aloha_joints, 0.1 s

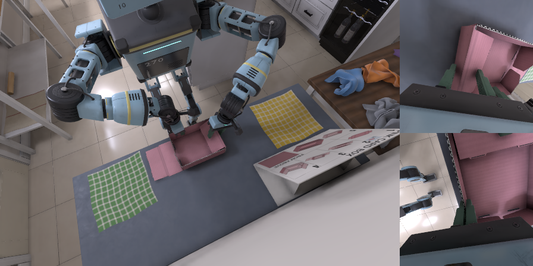R joints 134 24 -117 113 91 -57 -4, 447 -58 42, 7 14 -99, 100 0 7, 2. L joints 130 29 -115 95 109 -53 57, 531 78 52, 0 -34 -94, 0 -94 34, 47. Torso joints 377. Base. Camera 870 -93 819, -44 13 -89, 39 92 -6
[2.265, 0.512, -2.007, 1.659, 1.908, -0.920, 0.995, 0.42, 2.334, 0.418, -2.049, 1.968, 1.588, -0.998, -0.068, 0.02, 0.377, 0.000, 0.000, 0.000]

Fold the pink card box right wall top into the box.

[2.301, 0.431, -2.060, 1.627, 1.878, -0.989, 1.059, 0.39, 2.321, 0.414, -2.056, 1.962, 1.582, -0.990, -0.076, 0.00, 0.378, 0.000, 0.000, 0.000]
